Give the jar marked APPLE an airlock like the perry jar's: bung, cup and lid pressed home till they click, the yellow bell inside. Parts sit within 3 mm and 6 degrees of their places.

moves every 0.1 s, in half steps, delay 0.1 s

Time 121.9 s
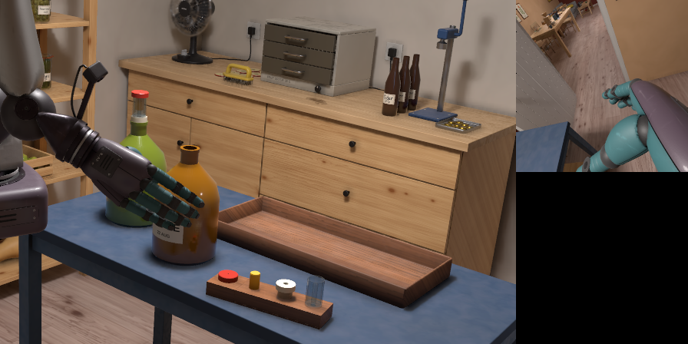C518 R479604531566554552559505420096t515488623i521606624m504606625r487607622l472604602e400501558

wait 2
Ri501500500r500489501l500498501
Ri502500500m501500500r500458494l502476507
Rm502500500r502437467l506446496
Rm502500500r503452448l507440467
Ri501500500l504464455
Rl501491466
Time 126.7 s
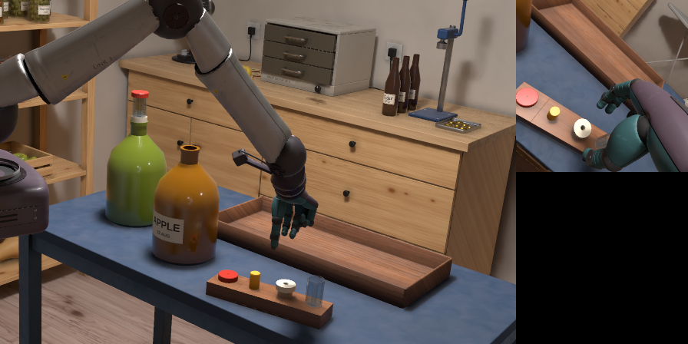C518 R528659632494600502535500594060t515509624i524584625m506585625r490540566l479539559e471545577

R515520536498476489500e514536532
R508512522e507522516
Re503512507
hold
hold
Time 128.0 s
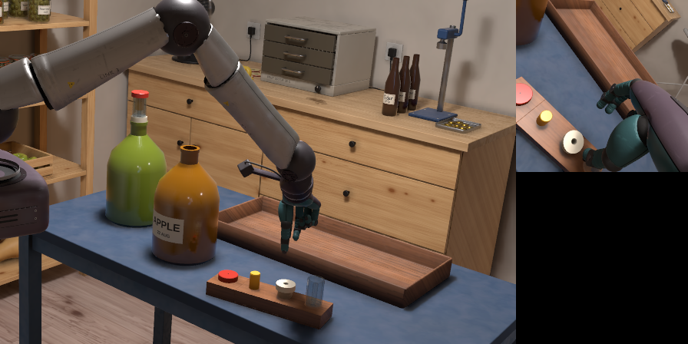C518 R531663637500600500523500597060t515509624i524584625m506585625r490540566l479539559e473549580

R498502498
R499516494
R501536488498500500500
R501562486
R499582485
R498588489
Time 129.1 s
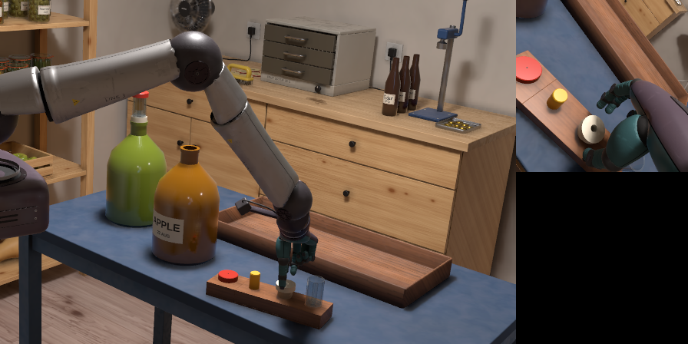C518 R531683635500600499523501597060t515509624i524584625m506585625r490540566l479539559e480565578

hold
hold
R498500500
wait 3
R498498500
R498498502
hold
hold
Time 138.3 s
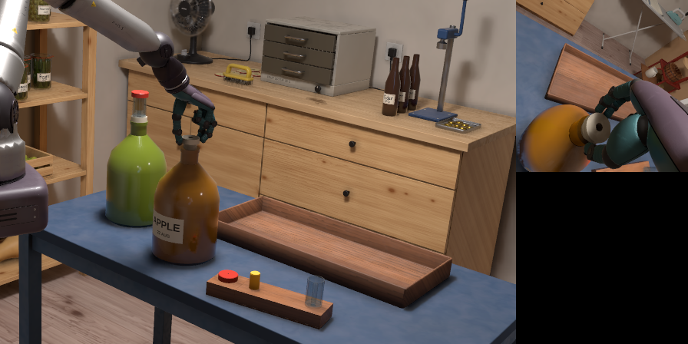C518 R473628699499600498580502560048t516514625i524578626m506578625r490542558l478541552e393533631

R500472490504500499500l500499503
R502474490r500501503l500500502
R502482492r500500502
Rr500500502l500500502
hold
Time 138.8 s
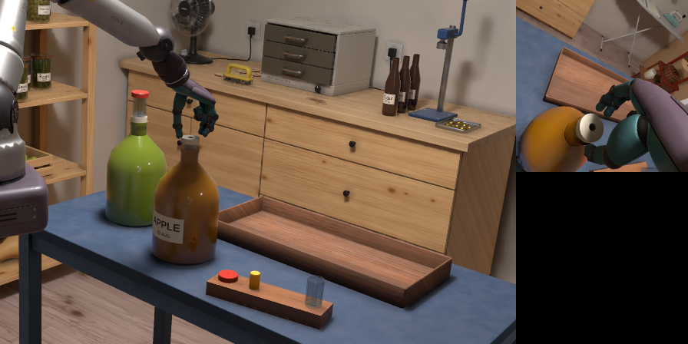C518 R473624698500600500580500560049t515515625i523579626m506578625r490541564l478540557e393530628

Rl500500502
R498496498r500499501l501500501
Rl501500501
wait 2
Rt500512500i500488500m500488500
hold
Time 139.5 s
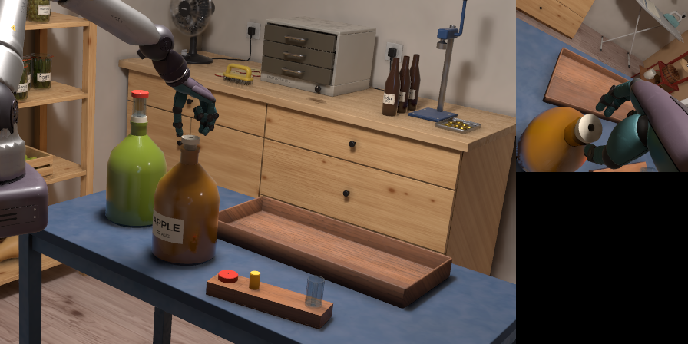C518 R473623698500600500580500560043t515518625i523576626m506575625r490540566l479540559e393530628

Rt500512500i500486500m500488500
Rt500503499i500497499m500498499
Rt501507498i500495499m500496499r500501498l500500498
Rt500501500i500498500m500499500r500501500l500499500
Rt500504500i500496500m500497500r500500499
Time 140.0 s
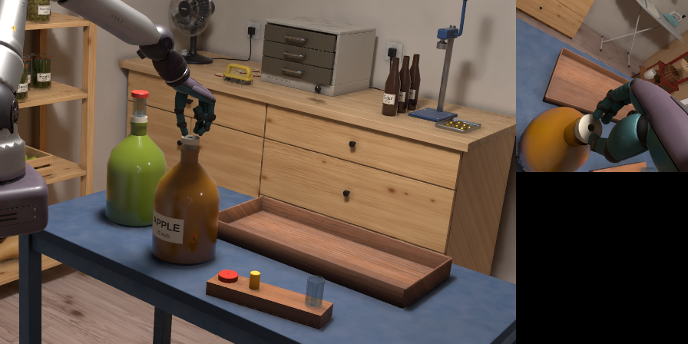C518 R473623698500600500580500560017t516531624i523563625m506564625r490541565l479539558e393530628

Rt500504499i500497499m500498499r500500497l500500498
Rt500501500i500499500m500499500r500500501l500500501
Rt500503500i500498500m500498500r499500500l500501500
Rt500498501i500501501m500501501r500500502l500500502
Rt500504499i500498499m500498499r500500499l500500499
Rt500499500i500501500m500500501r500500501l501500501
hold
Rm500500501l500500501
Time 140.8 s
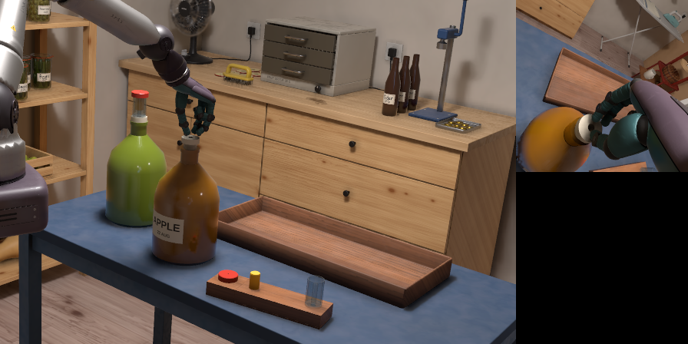C518 R473623698500600500580500560013t515533624i523560625m506562626r490540566l479539559e393530628

hold
Ri500501500
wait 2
R501504496
R501510496
R499514496
R498516498
R498518498
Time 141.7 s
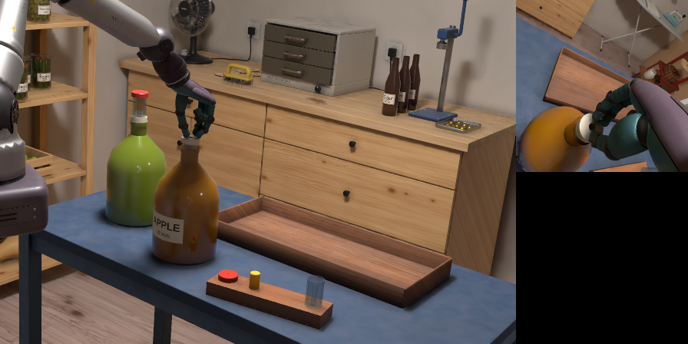C518 R473625698500600500580500560014t515533624i523561625m506561626r490540566l478539560e393531629

R498522498
R498526498500500500500t500500501
R498532498m500501500
R498528498
R497532495m500502501
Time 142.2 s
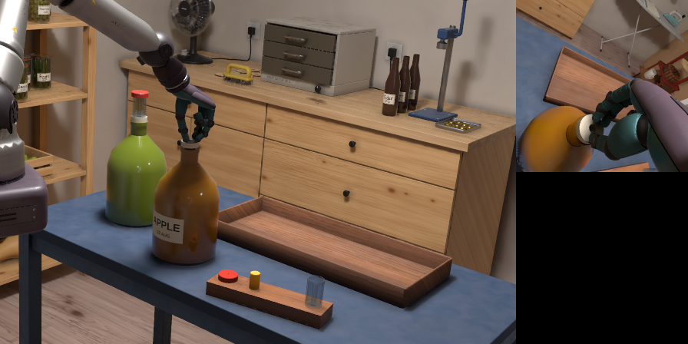C518 R473627698500600501580499560014t515531625i523559624m506560625r490540566l478539560e394531630

R499536496i501503502
R499540496i501504502m500503501
R499544496t500503499
R497546495i502506502
Rm501504501
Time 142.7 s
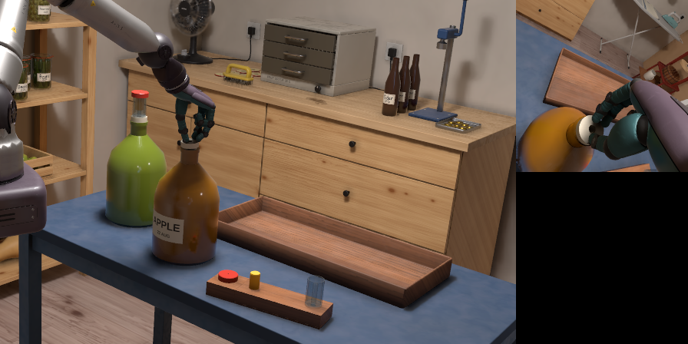C518 R473627698501600502580498560014t515530625i523558624m506560624r490540566l478539560e395532630

Rt501505499i502507503
Ri502508503m501504502
Rt501503500i501505501m500501501
Rm499499500
Ri501506501m499498500
Rt501499500i501510501m500502500
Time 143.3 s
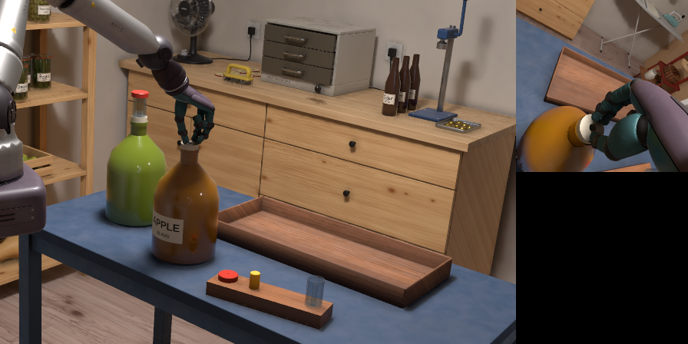C518 R473628698500600501580499560015t514532624i524561626m506563625r490540566l478539560e395532630

R500528498t502485500i501523500m500516500
R500516498t502478500i501531499m500524499
R500504498t503475500i500531498m500524499
R495490495t503474501i499504499m500507500
R493476492t502475501i499492501m500497501
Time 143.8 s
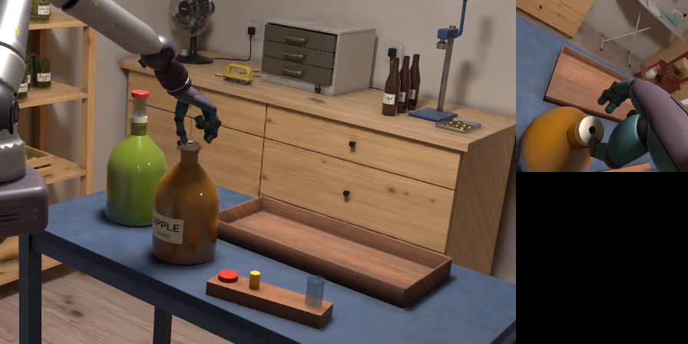C518 R473629698499600500580501560064t516510624i524591624m506587624r490540566l478539560e395532630

R497454493502502498500t499498501i500490502
R501456494504508501500t498507501m500497500
R501468494505518503500t499509501i500498500
R508476491509530504500e467516511
R513478486513538507500e462522514
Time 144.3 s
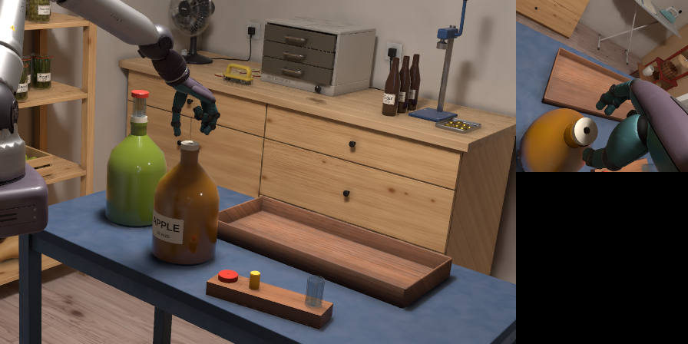C518 R473622697499600503585500553056t515511625i524581626m506582625r490540566l478539560e391531629

R521478478515544507500e464524515
R527480469515546507500e472522515
R537486461517548506500
R543492452518550504500
R551502443518550504500
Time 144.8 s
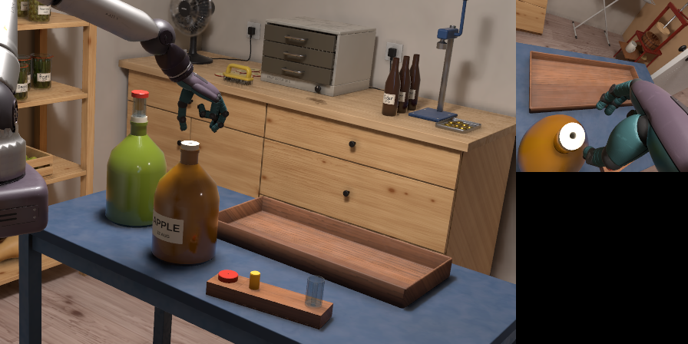C518 R479619692497599514597500525055t515512625i524581625m506582625r490540566l478539560e386535631

R556510436516550501500
R560520431516548501500
R563528425516548499500
R566534420516548499500
R567542416517550497500
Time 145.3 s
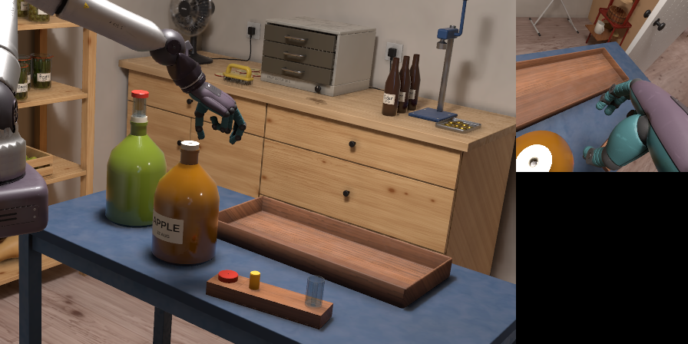C518 R491623680502597526600500491055t515512625i524581625m506582625r490540566l478539560e387539635

R570548413517550495500
R570554409517550495500
R571560405518550494500
R570564402516548493500e538564535
R570568402516548491500
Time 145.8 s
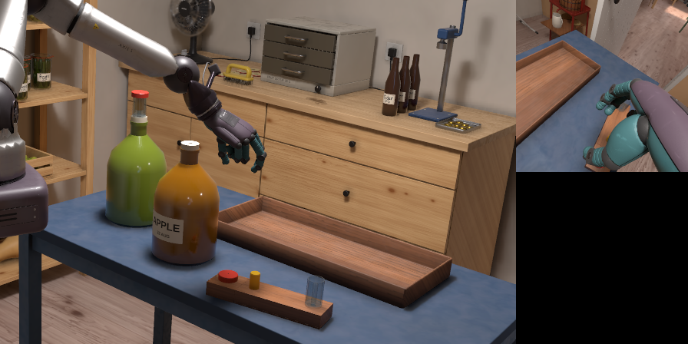C518 R506634663515593534591500459055t515512625i524581625m506582625r490540566l478539560e393548641

R571572398514548491500
R569576398514550491500
R569578396515550489500
R567582396513550488500
R567582396513548488500
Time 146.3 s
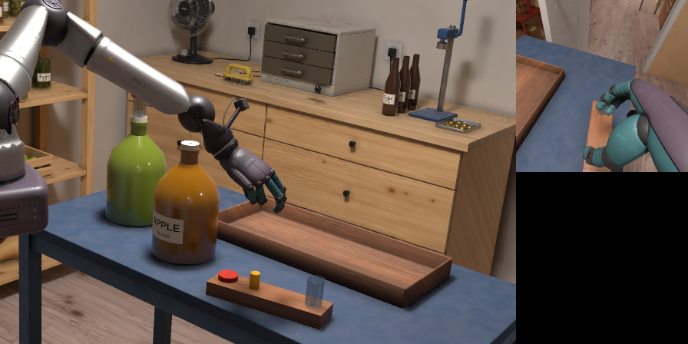C518 R520649644533588535572500431055t515512625i524581625m506582625r490540566l478539560e403565647

R565584397511546488500
R562584399509546488500
R554576411507540487500
R544564426506532489500
R529542451504520493500
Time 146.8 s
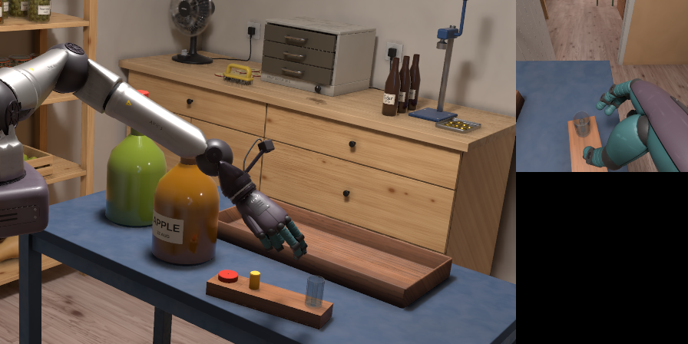C518 R533664626549583528549500413055t515512625i524581625m506582625r490540566l478539560e412588649

R516524471
hold
hold
hold
hold
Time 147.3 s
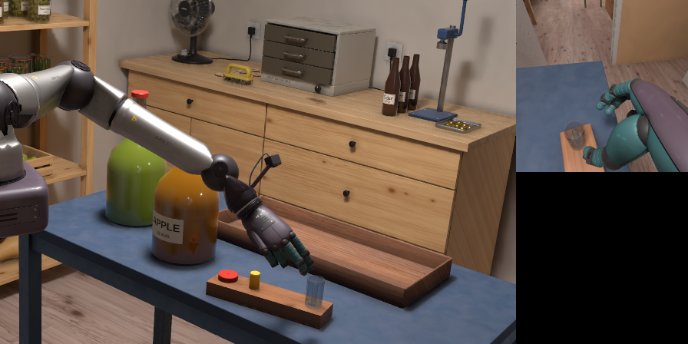C518 R535668622552582526545500411055t515512625i524581625m506582625r490540566l478539560e414593648

R510512502
R519526506e516542493
R532544511
R539556517
R541560517
R539556517
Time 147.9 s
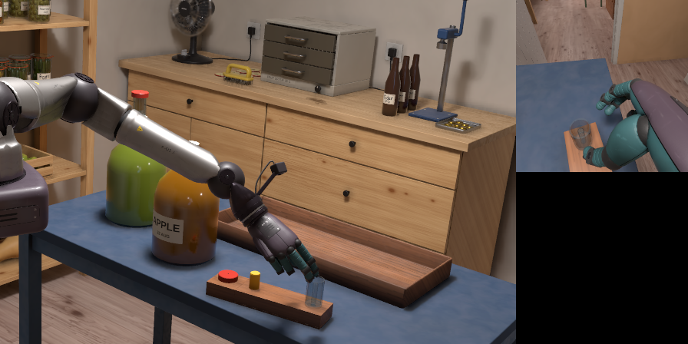C518 R540674625552582526545500411055t515512625i524581625m506582625r490540566l478539560e418603646

R532546513
R523534509
R513520505
hold
hold
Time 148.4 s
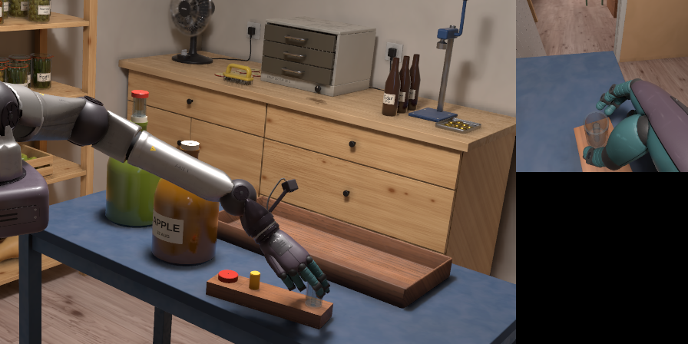C518 R546682627552582526545500411055t515512625i524581625m506582625r490540566l478539560e422610643

hold
hold
Rt500504500i500495500m500495500
hold
Ri500495500m500495500
Rt499504500i500495500m500495500
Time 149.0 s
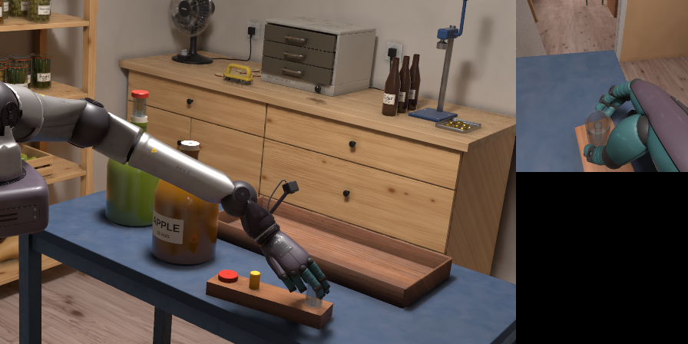C518 R546683627552582526545500411047t516515625i524576626m506577625r490540566l478539560e422610643

Rt499504500i500495500m500495500
Rt500505500i500495500m500495500
Rt500505500i500494500m500495500
Rt500505500i500494500m500495500
Rt500505500i500494500m500495500
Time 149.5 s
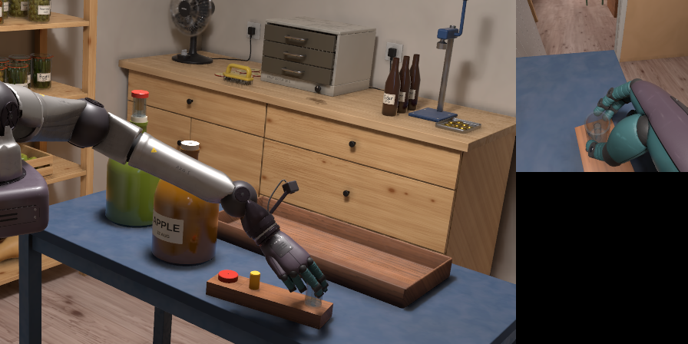C518 R546682627552582526545500411032t515521625i524568626m506569625r490540566l478539560e422610643

R498500498t500502500i500499500m500499500
Rt500506499i499497499m500499499r500500499l501500499
Rt501511497i499495498m500497498r500500497l501500497
Rt501513497i499494498m500495498
Rr500500497l501500497
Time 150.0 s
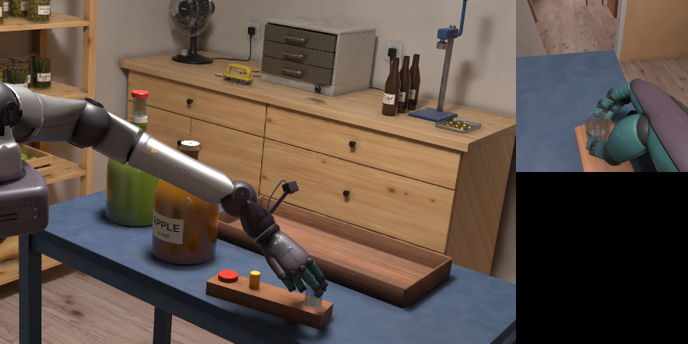C518 R546683627552582526545500411030t515523624i524567625m506568625r490540564l479539557e422610643

Ri499493499m500494499r500500497
Rr500500497l501500498
Rr500500497l500500498
hold
Ri499493498r500501497l500501498
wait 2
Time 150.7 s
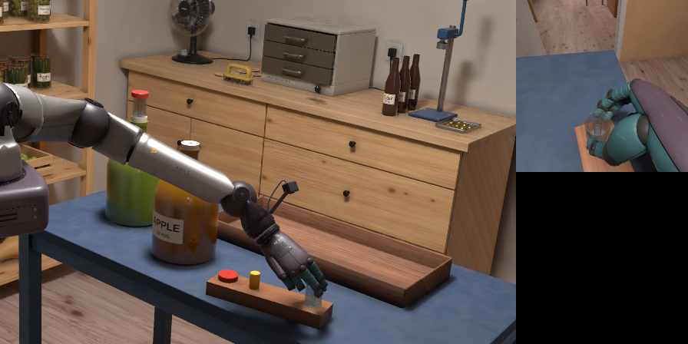C518 R546683627552582526545500411029t515523624i524567626m506568625r490541558l479540553e422610643

R500472498r500501498l500501499
R498446498
R493416503
R481402510r499502499l500501499
R464394527500496500500e456426523
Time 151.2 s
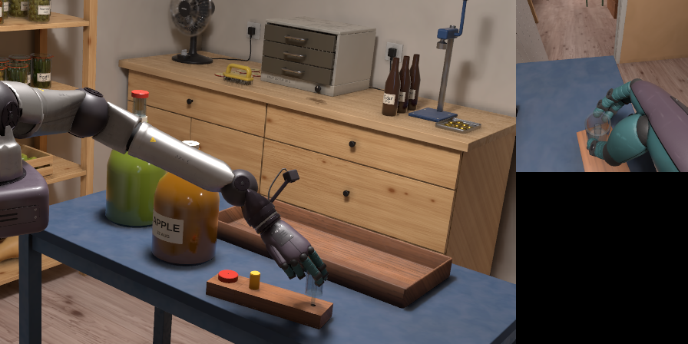C518 R545672628552582526545500411029t515523624i524567626m506568625r490542556l478541551e420602646

R443390539500492500500e433422525
R425392554500488500500e415420523
R416398560500484500500
R411404565500480500500
R406410566502478500500e399422503
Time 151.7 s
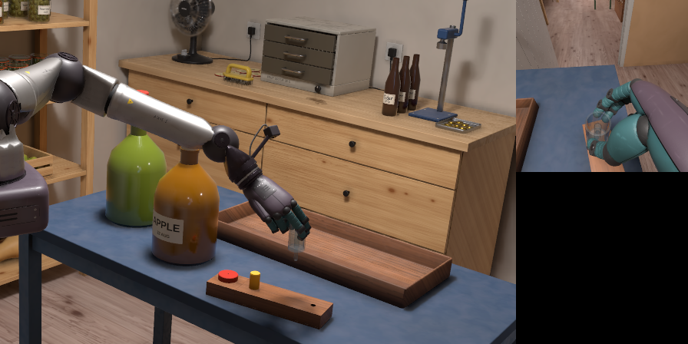C518 R531652639549582530553500415029t515523624i524567626m506568625r490543556l478542551e404586650

R404412568502476500500e395424496
R402416569500474500500e398426489
R401418571500472500500e400422481
R401420571500468500500e406416472
R401422571500466500500e409416464
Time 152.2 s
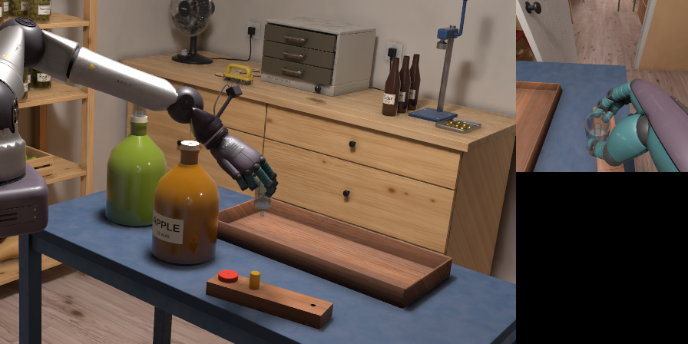C518 R512635653543581539567500426029t515523624i524567626m506568625r490543556l478542551e384570647

R401422573500462500500e415414457
R401424573500460500500e422412451
R401424573500458502500e430408444
R400424575502456500500e440404436
R400426575502454500500e451404430
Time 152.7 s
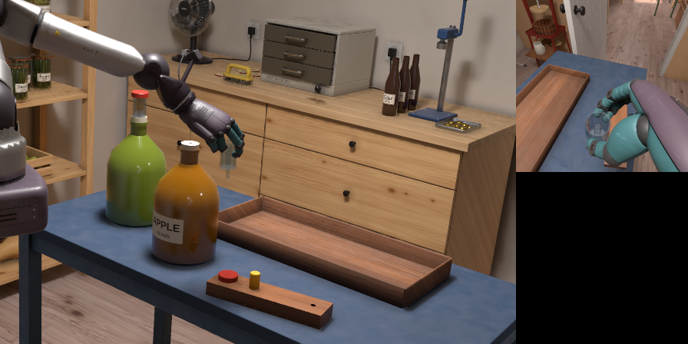C518 R491620669531582549585500447029t515523624i524567626m506568625r490543556l478542551e369552638

R402428575502452500500e460408428
R405432574500454500500e467418432
R417444564500462500500e473438443
R432456553500470500500e477460456
R454474533e485478474
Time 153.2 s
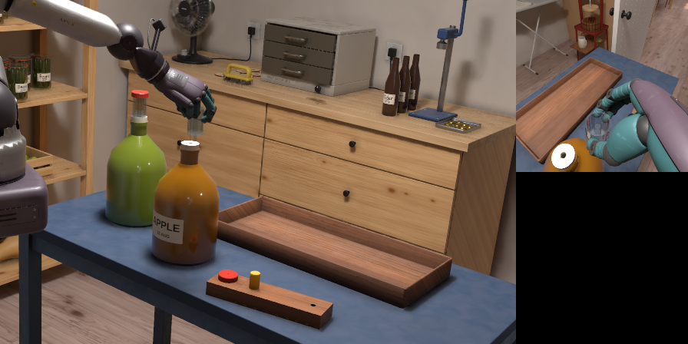C518 R473608683516582556596500473029t515523624i524567626m506568625r490543556l478542551e362537625

Rt502512498m499494498e491490486
hold
hold
hold
R505500515500498500500
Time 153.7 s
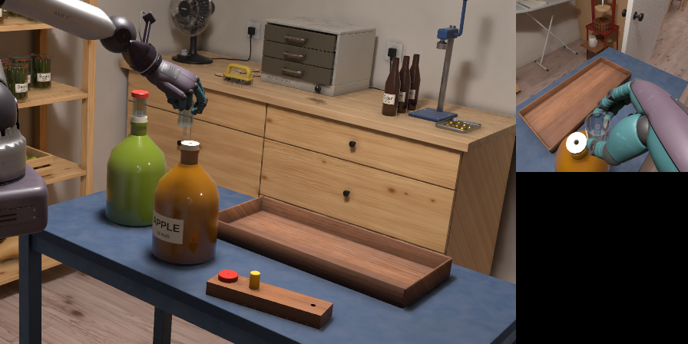C518 R470607686513582556597500476029t516523625i524567625m506567625r490543556l478542551e361536623

R509502535498498502500
R511508553496498501500
R512514560
R510520549496500501500
R507522534
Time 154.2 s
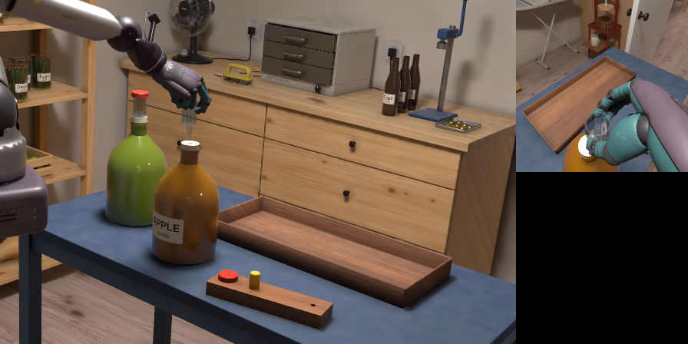C518 R472609695512583554597500477029t516523625i524567625m506567625r490543556l478542551e364542630

R505520515
R501516506
R500514500
R500514498
R500514498t500512498
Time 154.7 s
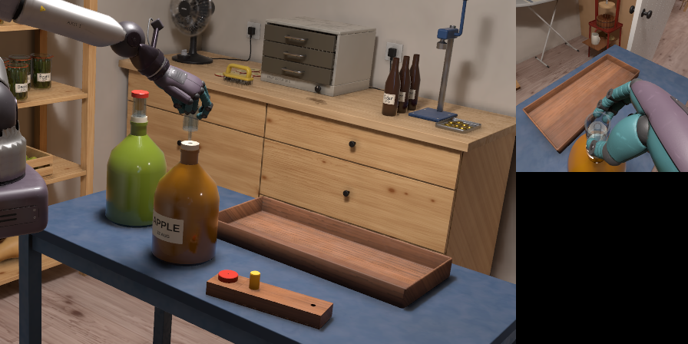C518 R472613697512583554597500477029t516523625i524567625m506567625r490543556l478542551e365545632

R499514496
R499514496
R499514496
hold
hold
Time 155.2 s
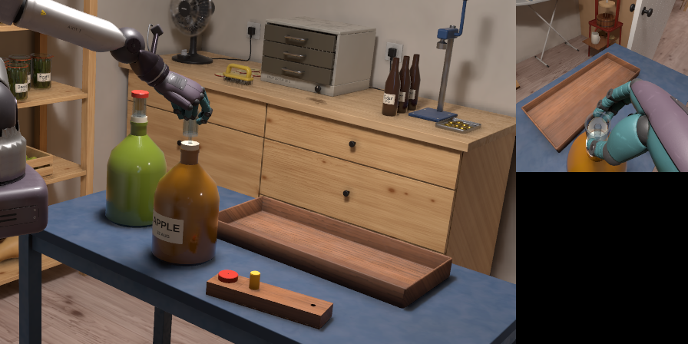C518 R472616697512583554597500477029t515523625i524567625m506567625r490543556l478542551e365546633

hold
hold
R499502496t501517496i499492498m500492497r500500501l500500501
R499506496t503532489i498485495m500485493r500499502l501499501
R498510498t506546478i497477491m500478489
R500512498t506546478i497476491m499477489r500500499
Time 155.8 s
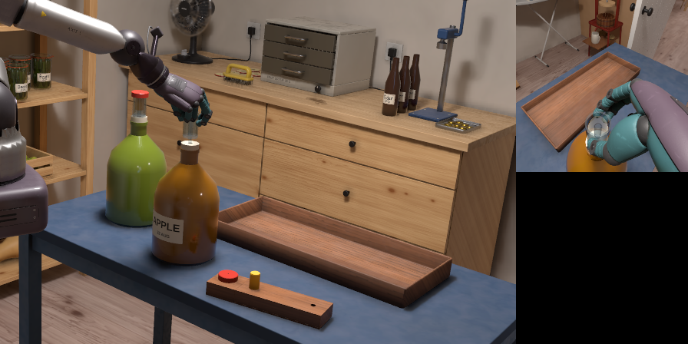C518 R472617697512583554597500477027t515524624i524566625m507567625r490542557l478541552e365546633

R500512498t506547478i496476491m498476489r500501499l500501499
R501512496
R499512496t506546477
R498514498
R498518498
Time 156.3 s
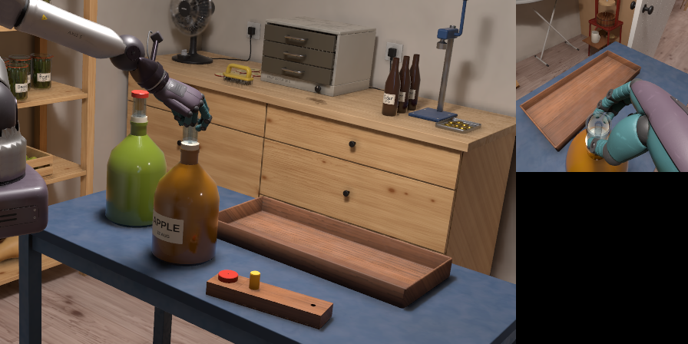C518 R472620697512583554597500477027t515525624i524566625m505567625r490543556l478542551e366547634

R498520500e498516508
R497524497e500518510
R496530499i497475490r500500499
R496534499
R496538501
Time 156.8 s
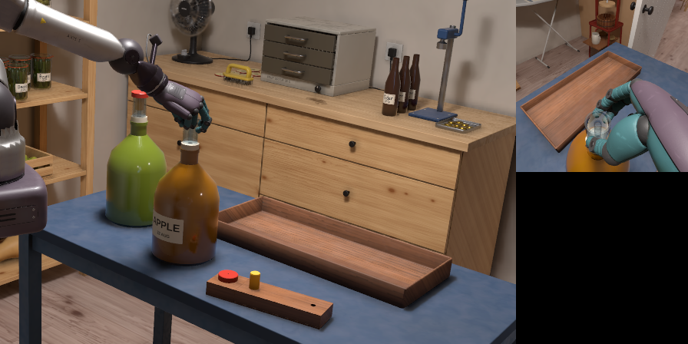C518 R473621697513582555597500477026t518525624i526566625m505566624r490543556l478542551e365549635

R496540501m500478490
R495540503
hold
hold
R497538505
R497538505495498505500
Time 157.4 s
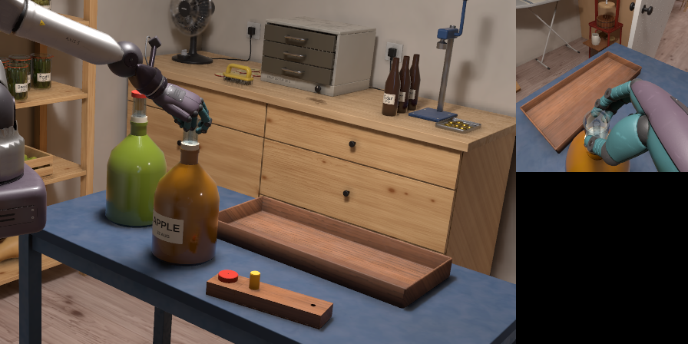C518 R473621697514582555597499477026t520524624i527565625m507566624r490543556l478542551e365550635

hold
hold
R495540505
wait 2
R495526503
R498514502
R498504502
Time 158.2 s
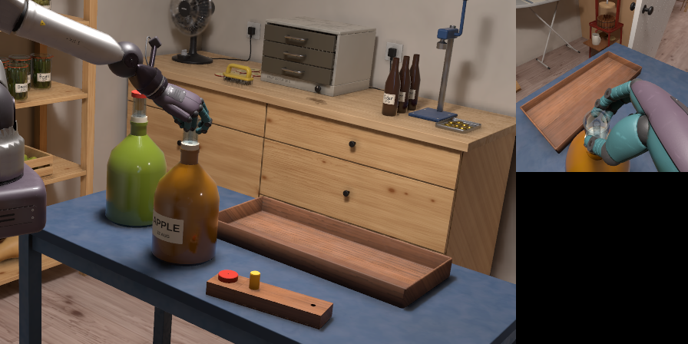C518 R473621697514582555597499477026t520525624i527565625m507567624r490543556l478542551e366549635

R498496500
R498496500
hold
hold
Rt504546477
